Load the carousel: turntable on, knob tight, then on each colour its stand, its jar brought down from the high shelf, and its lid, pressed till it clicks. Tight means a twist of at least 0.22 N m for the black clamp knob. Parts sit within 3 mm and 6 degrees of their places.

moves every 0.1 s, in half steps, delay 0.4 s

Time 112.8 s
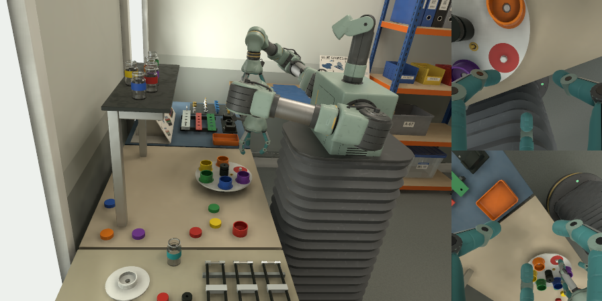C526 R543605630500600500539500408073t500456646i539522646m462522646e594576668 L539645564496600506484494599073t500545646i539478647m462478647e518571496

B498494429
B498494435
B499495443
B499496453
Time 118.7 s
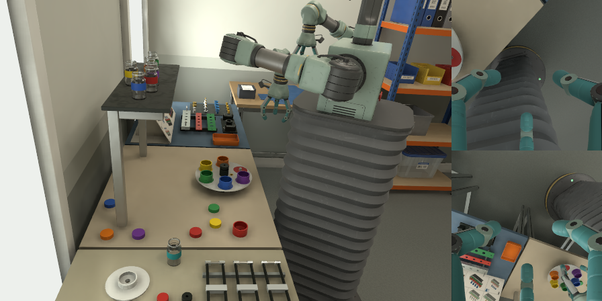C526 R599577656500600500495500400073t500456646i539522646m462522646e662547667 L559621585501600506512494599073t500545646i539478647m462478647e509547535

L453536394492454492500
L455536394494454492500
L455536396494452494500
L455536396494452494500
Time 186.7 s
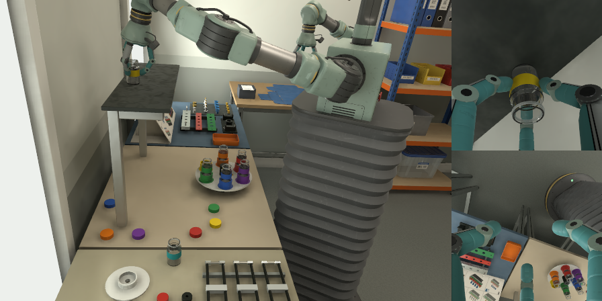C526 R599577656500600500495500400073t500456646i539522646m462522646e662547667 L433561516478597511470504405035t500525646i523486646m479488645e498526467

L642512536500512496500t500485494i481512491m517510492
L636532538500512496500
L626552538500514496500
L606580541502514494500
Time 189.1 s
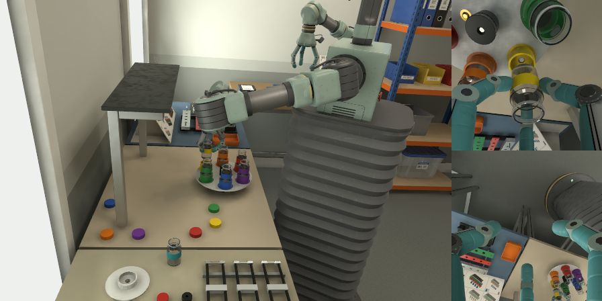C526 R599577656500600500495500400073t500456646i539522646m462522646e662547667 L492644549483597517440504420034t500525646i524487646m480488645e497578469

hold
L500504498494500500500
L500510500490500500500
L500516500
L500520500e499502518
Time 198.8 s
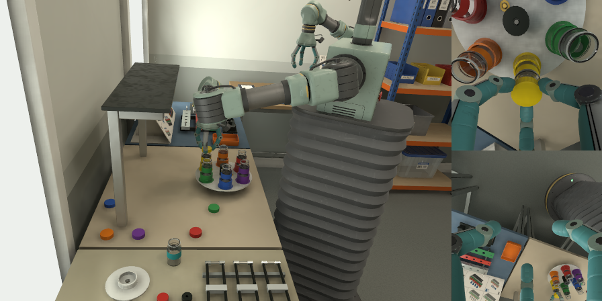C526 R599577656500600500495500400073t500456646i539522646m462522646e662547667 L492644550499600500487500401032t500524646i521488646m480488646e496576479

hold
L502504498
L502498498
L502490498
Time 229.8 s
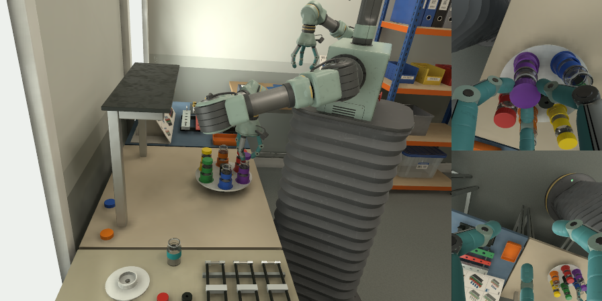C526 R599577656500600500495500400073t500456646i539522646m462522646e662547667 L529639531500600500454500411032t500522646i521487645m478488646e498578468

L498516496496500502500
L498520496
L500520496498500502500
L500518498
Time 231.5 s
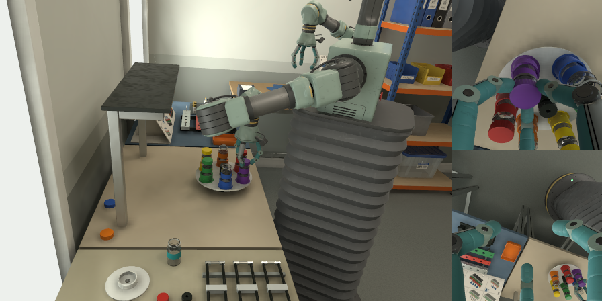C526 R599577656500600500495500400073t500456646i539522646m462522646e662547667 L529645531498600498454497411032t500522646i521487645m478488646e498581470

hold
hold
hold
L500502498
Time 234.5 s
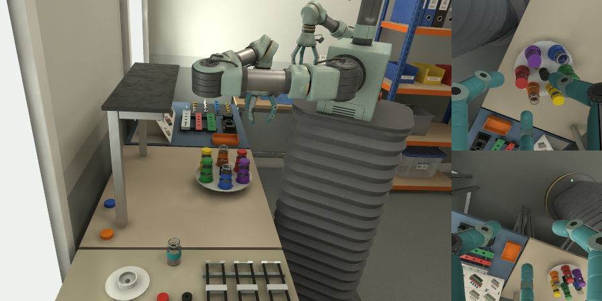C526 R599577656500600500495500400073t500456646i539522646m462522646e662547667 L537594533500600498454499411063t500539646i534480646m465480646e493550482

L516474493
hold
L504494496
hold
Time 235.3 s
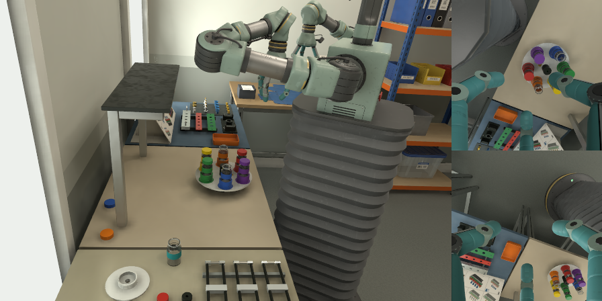C526 R599577656500600500495500400073t500456646i539522646m462522646e662547667 L544580532498600499453498412063t500539646i534480646m465480646e494539489

R502518496e496520502 L502520496e500524498
R502532496e496536502 L502532498e500536498
R502544496e496548502 L502544498e500548498
R500556496e496558502 L500556498e500558498
R500566496e498562500 L500568496e498568498
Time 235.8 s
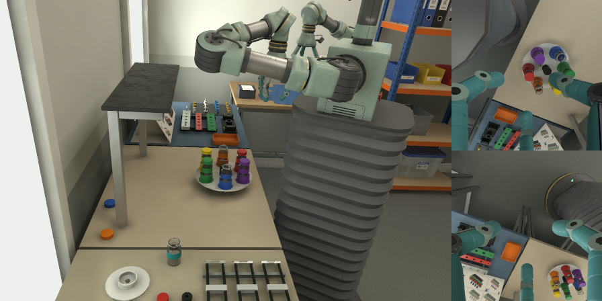C526 R599579656500600500495500400073t500456646i539522646m462522646e662548667 L544582532498600499453498412063t500539646i534480646m465480646e494541489

R500564496e500558500 L502564496e498564498
R502554498e500552500 L502556496e500558498
R502550496e498552500 L502550496e500552498
R502550498e498554500 L502552498e500554498
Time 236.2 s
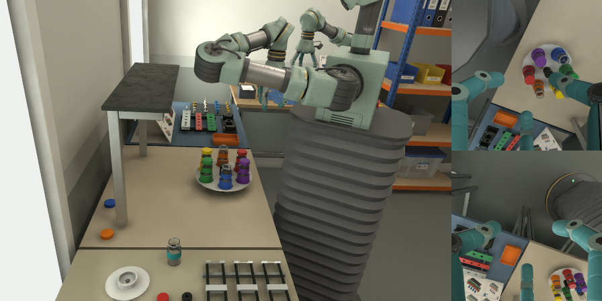C526 R599587656500600500495500400073t500456646i539522646m462522646e662557667 L544590532498600498453498412063t500539646i534480646m465480646e494550489

R502550496e496556502 L502550498e500554498
R502552498e496556502 L502552498e500556498
R500552498e496556502 L502554498e500558498
R500554496e496558502 L502556496e500558498
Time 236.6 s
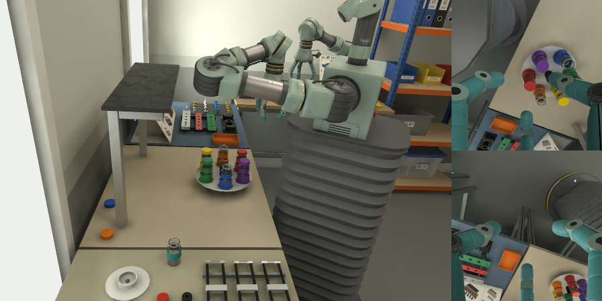C526 R599597656500600500495500400073t500456646i539522646m462522646e663566667 L544600532498600498453498412063t500539646i534480646m465480646e494559489

R502554496e496558502 L502556496e500558498
R502554496e496558502 L502556496e500558498
R502554498e496556502 L500554496e500556498
R502548498e496552502 L500550498e500552498
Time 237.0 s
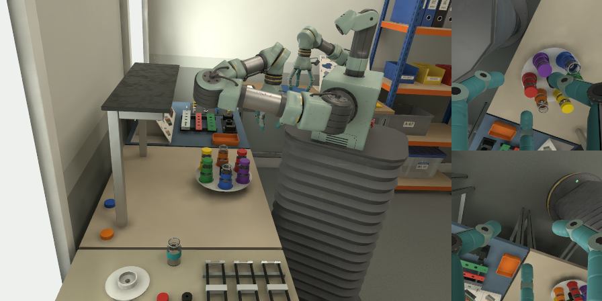C526 R599606656500600500495500400073t500456646i539522646m462522646e662575667 L544609532498600499453498412063t500539646i534480646m465480646e494568490

R502544496e496546502 L502544498e500548498
R500542496e496544500 L502542498e500546498
R500546496e496548500 L502546496e500550498
R500550498e496552500 L502550496e500554498
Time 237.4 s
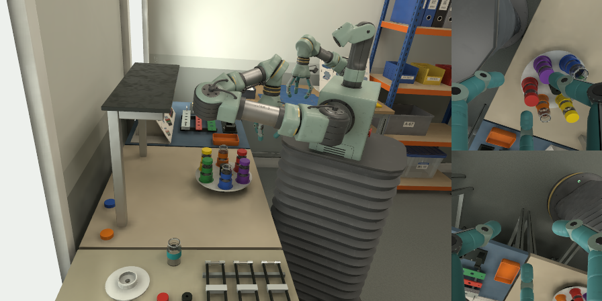C526 R599615656500600500495500400073t500456646i539522646m462522646e662584667 L544618532498600498453498412063t500539646i534480646m465480646e494577489

R502550498e496556502 L502552496e500554498
R502546498e494554502 L502546498e500550498
R502536496e492548502 L502538498e502542498
R502522496e492534502 L500524498e500530498
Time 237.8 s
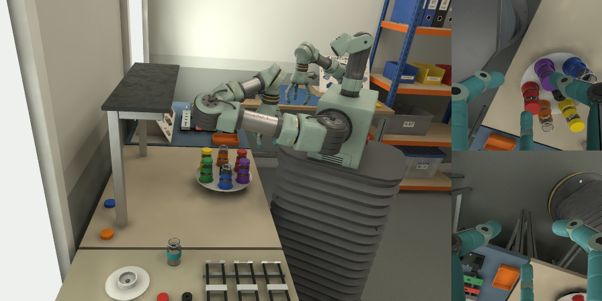C526 R599623656500600500495500400073t500456646i539522646m462522646e662592667 L544626532498600499453498412063t500539646i534480646m465480646e494585489

Le500516496
hold
R500500498
hold
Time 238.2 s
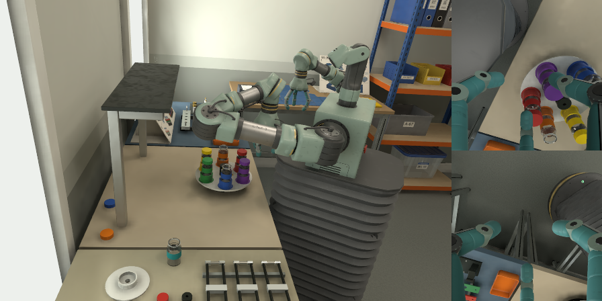C526 R599630656500600500495500400073t500456646i539522646m462522646e662600667 L544633532499600498453498412063t500539646i534480646m465480646e494593489

hold
L502500498
hold
B498504492
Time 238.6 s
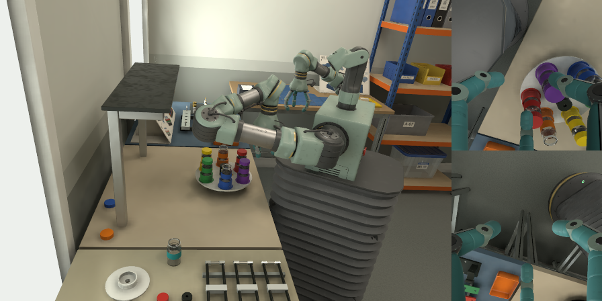C526 R599630656500600500495500400073t500456646i539522646m462522646e662601667 L544633532498600499453498412063t500539646i534480646m465480646e494593489

B494512476
B489522458
B486529445
B485532439
B485531441
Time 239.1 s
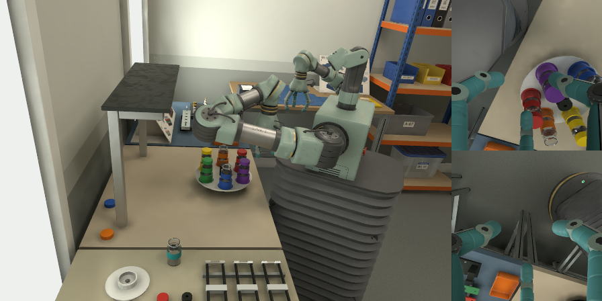C526 R602631655500600499492499400073t500456646i539522646m462522646e666601664 L544634533498600498450498413063t500539646i534480646m465480646e493593491

B488526451
B492517467
B497507485
hold
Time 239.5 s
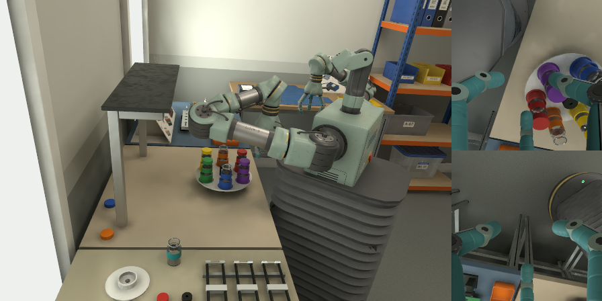C526 R621630642500600500478500403073t500456646i539522646m462522646e687601640 L545633529498600499438498421063t500539646i534480646m465480646e488593497

hold
hold
hold
hold
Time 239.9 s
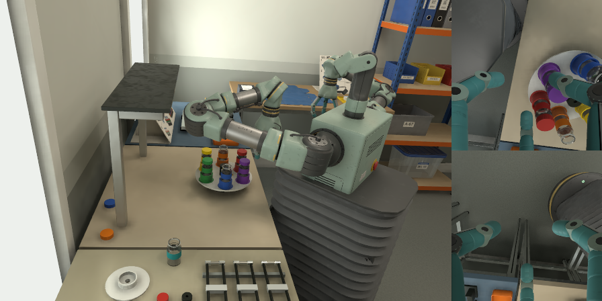C526 R629630635500600500470500405073t500456646i539522646m462522646e693601631 L545634529498600499432498427063t500539646i534480646m465480646e486593501

hold
hold
hold
hold
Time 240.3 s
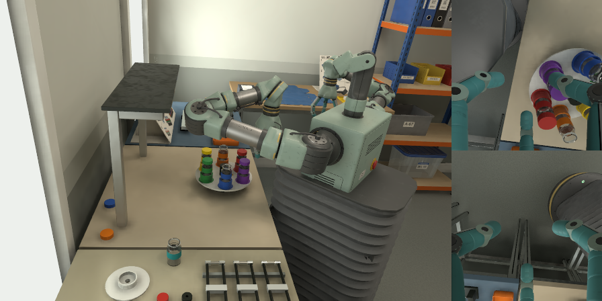C526 R630630636500600500470500405073t500456646i539522646m462522646e693601631 L546633529498600499432498426063t500539646i534480646m465480646e486593501

hold
L498498494
L481496487
L459496477502498499500
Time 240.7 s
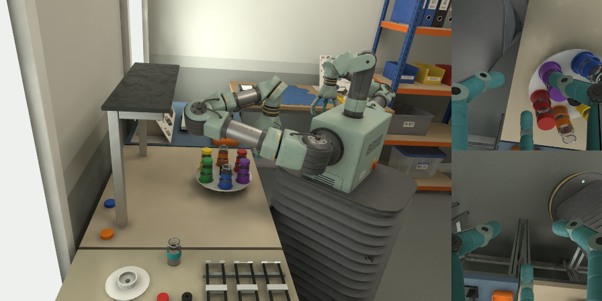C526 R630630636500600500470500405073t500456646i539522646m462522646e693601631 L546634529498600499432498426063t500539646i534480646m465480646e486593501

L426494458502496501500
L402496440506496505500
L389498423508496506500
L385502412511496507500
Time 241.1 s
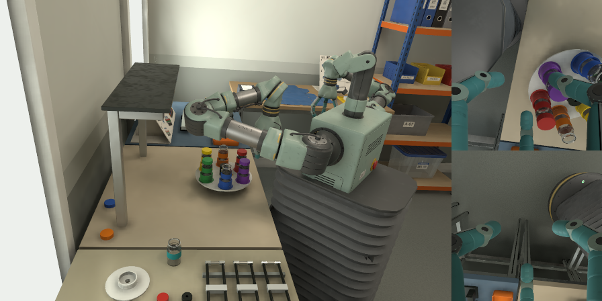C526 R630630636500600500470500405073t500456646i539522646m462522646e693601631 L544633529498600499432498426063t500539646i534480646m465480646e485593497

L390508402511494509500
L397512396511494509500
L405516389509494508500
L410520383506494506500
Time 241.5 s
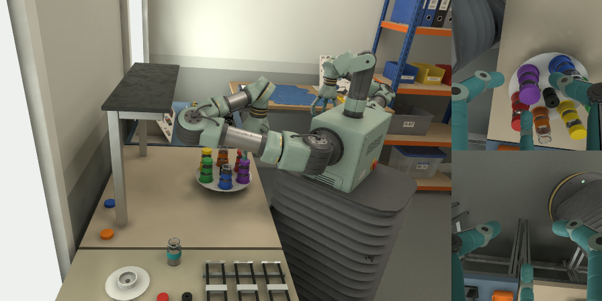C526 R630630636500600500470500405073t500456646i539522646m462522646e693601631 L529633520497600502434499425063t500539646i534480646m465480646e482593468

L415524380506494505500
L417526379506496505500
L418526377503496503500
L417524379503496503500
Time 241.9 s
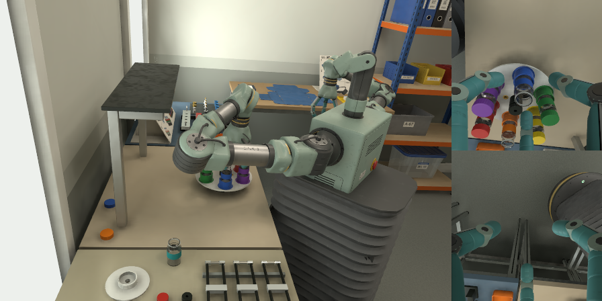C526 R630630636500600500470500405073t500456646i539522646m462522646e693601631 L512635503493599508436501423063t500539646i534480646m465480646e490598433

L413522380502496501500
L410520385502496499500
L403514390499496498500
L395510396499496498500e534504473
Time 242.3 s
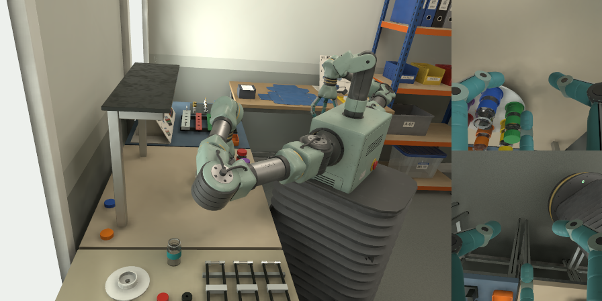C526 R630630636500600500470500405073t500456646i539522646m462522646e693601631 L497640484491599511438503421063t500539646i534480646m465480646e507603408

L386502407498496499500
L379496418498496499500
L373488432497496497500
L366484445496496495500
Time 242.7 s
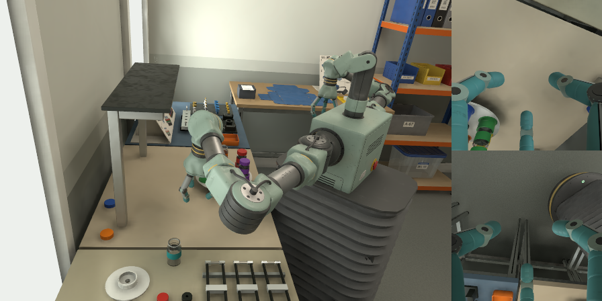C526 R630630636500600500470500405073t500456646i539522646m462522646e693601631 L482643465492599512440505420063t500539646i534480646m465480646e519604398

L359482462496496495500
L356488475496496495500
L357506492496496495500
L361526505496496493500
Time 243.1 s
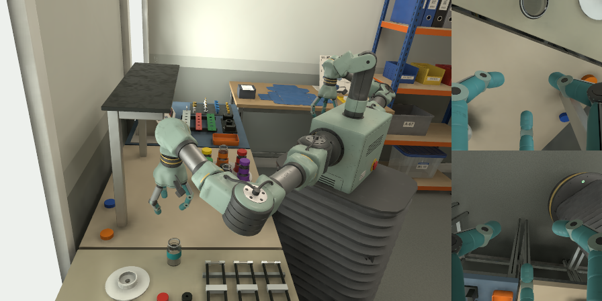C526 R630630636500600500470500405073t500456646i539522646m462522646e693601631 L462643452493599511442505419063t500539646i534480646m465480646e515603401

L379556521494496494500
L399582531494496494500
L430598536493498496500
L454600535495498497500
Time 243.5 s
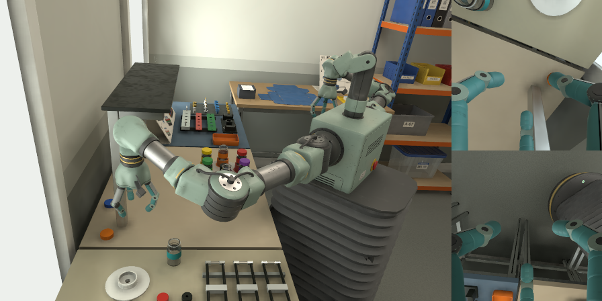C526 R629630636500600500470500405073t500456646i539522646m462522646e693601631 L439642447497600509444506417063t500539646i534480646m465480646e500604416

L476584530
L488560522498498499500
L496534514
hold
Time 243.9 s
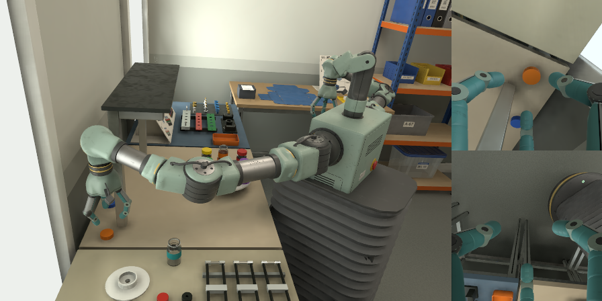C526 R629630636500600500470500405073t500456646i539522646m462522646e693601631 L423656450502600506446506416063t500539646i534480646m465480646e490608434

hold
hold
hold
hold
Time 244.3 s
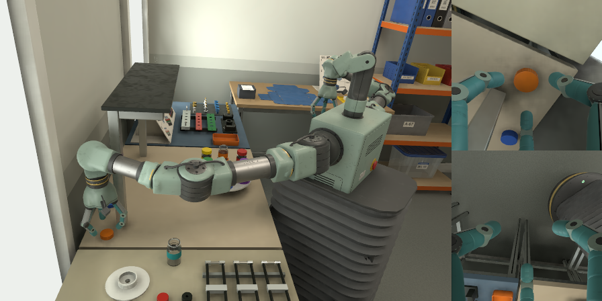C526 R630630636500600500470500405073t500456646i539522646m462522646e693601631 L420666454503600505446505416063t500539646i534480646m465480646e488612438

hold
hold
L504496501
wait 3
L504508501501500502500t500497500i497502500m503502500
L504518501t500496500m504502500
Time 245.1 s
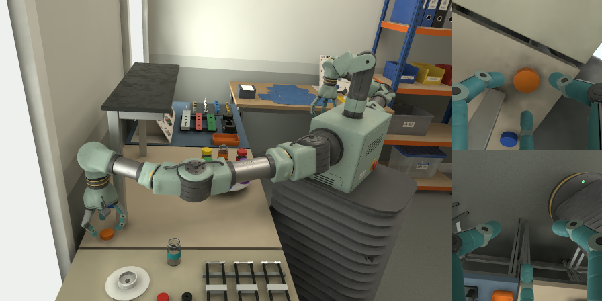C526 R630630636500600500470500405073t500456646i539522646m462522646e693601631 L420666454503600504446505416063t500539646i534480646m465480646e488612438

L504528501i496502500m504502500
L504530501t500496500i496502500m504502500
L504528499t500496500i497502500m504502500
L502522499t500496500i497502500m504503500
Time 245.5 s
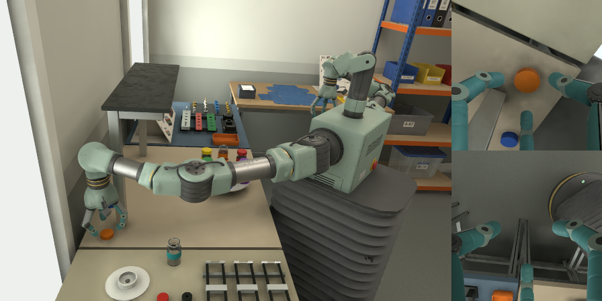C526 R630630636500600500470500405073t500456646i539522646m462522646e693601631 L421667454502600505446505416059t500537646i533481646m467481646e488613437

L502514499t500496500i497502500m504503500
L502508501t500496500i497502500m504502500
Lt500496500i497502500m504502500
Li497502500m504502500
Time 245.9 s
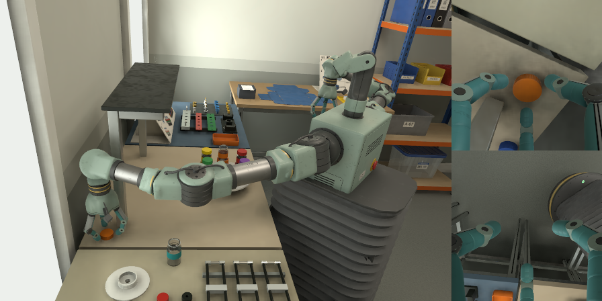C526 R630630636500600500470500405073t500456646i539522646m462522646e693601631 L421672454502600505446505416050t500532646i529483646m472483646e489615436

L502502499502502499500t500496500i497502500m504502500
Li497502500m504502500
Lt500496500i497502500m504502500
Li497502500m504503500
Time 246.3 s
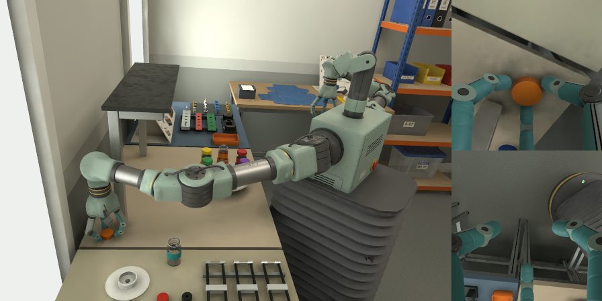C526 R630630636500600500470500405073t500456646i539522646m462522646e693601631 L421673454502600505446505416041t500529646i526485646m476486646e489615437

Lt500500501i499500500m501501500
L504496501t500492497i489506496m511506495
L504480501t500484494i480511490m520512489
L507456496t500478490i474515485m526515484
L521422485506500505500m525514485
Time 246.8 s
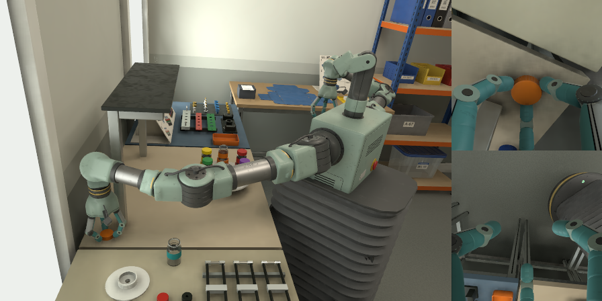C526 R630630636500600500470500405073t500456646i539522646m462522646e693601631 L421673454502600505446505416036t500527647i524487647m479488647e489615437

L540396473509498510500t500481491
L567390465515498514500
L591396462520498519500
L614414476521500521500m524513486
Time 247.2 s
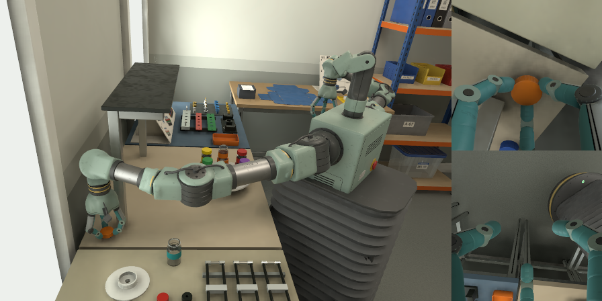C526 R629630636500600500470500405073t500456646i539522646m462522646e693601631 L421668454502600506445506416032t500525646i522487646m481489646e489613435

L629428496521500521500
L636444527519500515500e606458396
L633456553516500512500e590472424
L626466576513500509500
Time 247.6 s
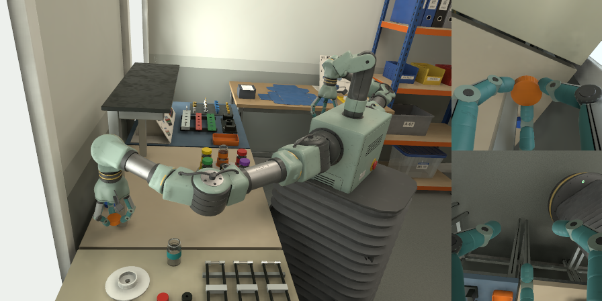C526 R630630636500600500470500405073t500456646i539522646m462522646e693601631 L433652448491599515446508416032t500525646i522487646m481489646e502607413

L616474592510500505500
L609478603
L602480609504500501500m525512486
L595480613
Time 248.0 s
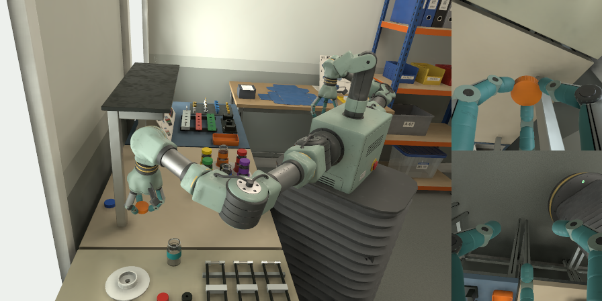C526 R630630636500600500470500405073t500456646i539522646m462522646e693601631 L456643457482595523445510417032t500525646i522487646m481489646e518601399

L590482617
L587482620
L581484622499502496500
L578482625496502495500e397522613
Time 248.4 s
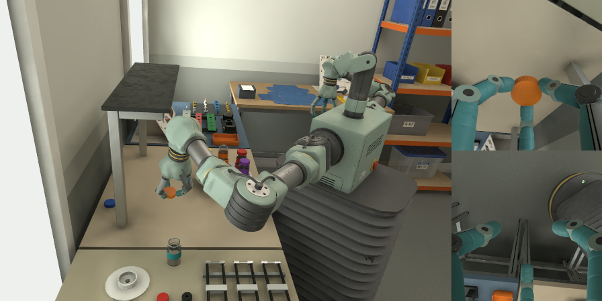C526 R630630636500600500470500405073t500456646i539522646m462522646e693601631 L471640472481595525445511417032t500525646i522487646m481489646e518601399

L572482626496502493500e391516636
Re500500500 L569482629494500494500e393504656
L563482631493500492500
L558482635491500490500
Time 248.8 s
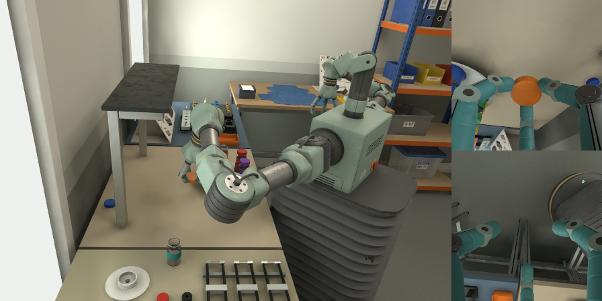C526 R630630636500600500470500405073t500456646i539522646m462522646e693601631 L484638492482595525445511417032t500524646i522487646m481489646e504604412

L554482636488500489500
L551488639488502487500
L545494641488502487500
L543502641488502487500
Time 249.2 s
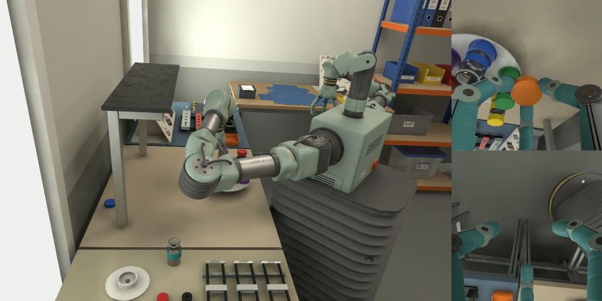C526 R630630636500600500470500405073t500456646i539522646m462522646e693601631 L496635516487597520445510417032t500524646i522487646m481489646e487604438

L542510638488500487500
L541518626488500487500
L536522610490500488500
L526520584493500492500
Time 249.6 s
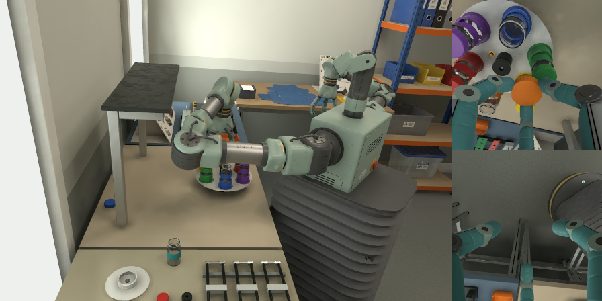C526 R630630636500600500470500405073t500456646i539522646m462522646e693601631 L502634537494599513445508417032t500524646i522487646m481489646e481602469

L520516559496500493500
L511508530
L506504513
hold
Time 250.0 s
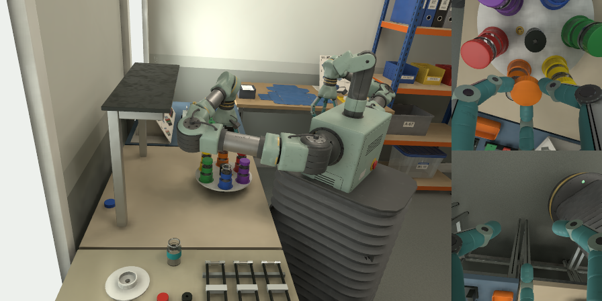C526 R630631636500600500470500405073t500456646i539522646m462522646e693601631 L508638556501600506446506416032t500524646i522487646m481489646e483602491

hold
hold
hold
hold
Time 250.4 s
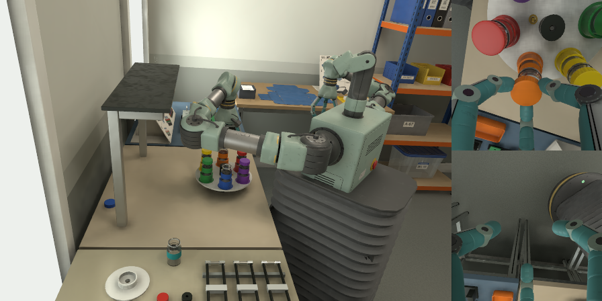C526 R630630636500600500470500405073t500456646i539522646m462522646e693601631 L510639560503600505446506416032t500524646i522487646m481489646e484603495

L501498496
L498498494i475516485m524511486
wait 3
L498498499495500504500
L494500502493500504500
L495504504491500505500i474514485m523512487
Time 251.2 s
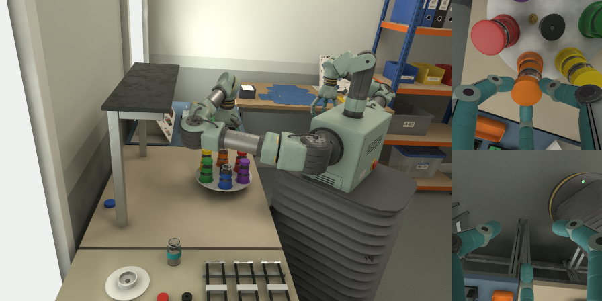C526 R630630636500600500470500405073t500456646i539522646m462522646e693601631 L510639560503600506446506416032t500525646i523488646m482488645e484603495

L497512503492500502500
L498516501
L498518499
L499516496
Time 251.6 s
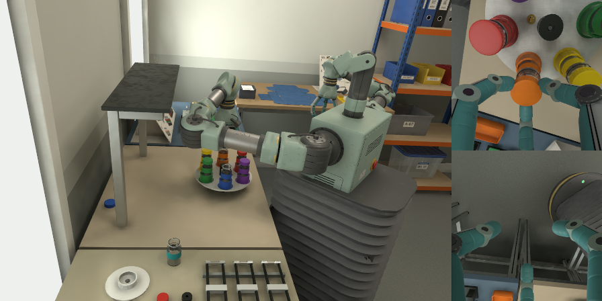C526 R630630636500600500470500405073t500456646i539522646m462522646e693601631 L509640560501600503446503416032t500525646i523488646m482488645e484601497

L499516496
L501514496
L501514498
L501512498
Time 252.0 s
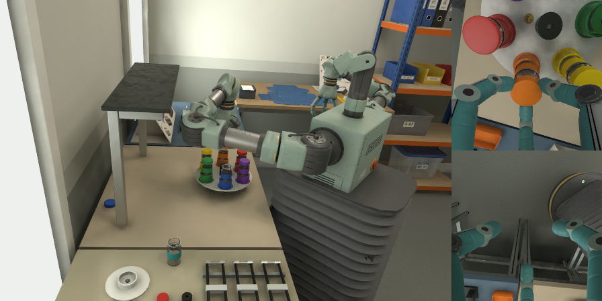C526 R630630636500600500470500405073t500456646i539522646m462522646e693601631 L509642561500600500446500416032t500525646i523488646m482488645e484602498

L501512498
hold
hold
L499504498
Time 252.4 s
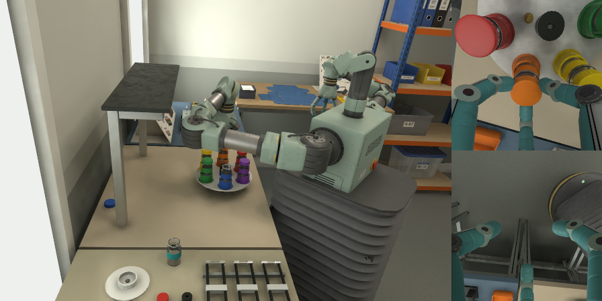C526 R630630636500600500470500405073t500456646i539522646m462522646e693601631 L508645561500600500446500416032t500525646i523488646m482488645e484604497

L499498498
L501490498
L501486496
L501486496
hold
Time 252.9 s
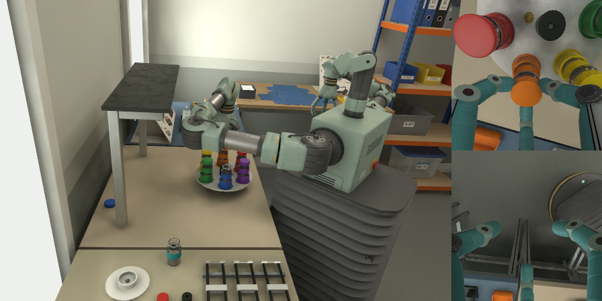C526 R630630636500600500470500405073t500456646i539522646m462522646e693601631 L508645561500600500446500416032t500525646i522488645m481489645e484604497

hold
hold
L499496498t501481491i474513486m523512488
hold
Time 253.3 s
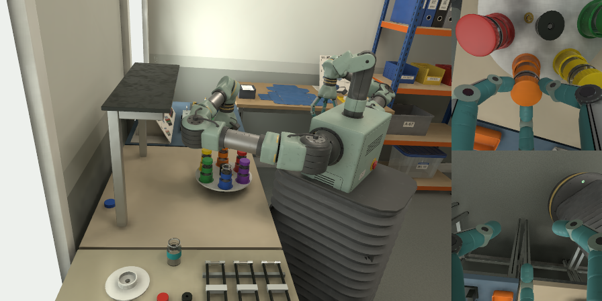C526 R630630636500600500470500405073t500456646i539522646m462522646e693601631 L508644561500600500446500416032t500525646i522488645m481489645e484603497

L501500498
L501504498
L501508498
L501510498
